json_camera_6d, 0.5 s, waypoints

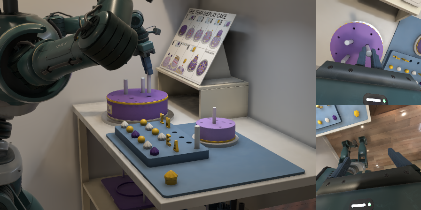R -101 -117 1161, 1 97 25, 36 24 -90, 110. L -35 -132 1931, 23 90 36, 44 23 -87, 15. Base. Camera 557, -1 -97 -26
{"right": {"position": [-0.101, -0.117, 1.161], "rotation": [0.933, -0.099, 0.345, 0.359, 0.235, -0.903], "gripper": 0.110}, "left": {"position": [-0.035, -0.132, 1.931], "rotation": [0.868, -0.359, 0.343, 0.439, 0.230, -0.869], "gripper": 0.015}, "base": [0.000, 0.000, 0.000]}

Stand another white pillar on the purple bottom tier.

{"right": {"position": [-0.100, -0.117, 1.161], "rotation": [0.933, -0.099, 0.345, 0.359, 0.235, -0.903], "gripper": 0.110}, "left": {"position": [-0.035, -0.114, 1.935], "rotation": [0.868, -0.359, 0.343, 0.439, 0.230, -0.869], "gripper": 0.000}, "base": [0.000, 0.000, 0.000]}
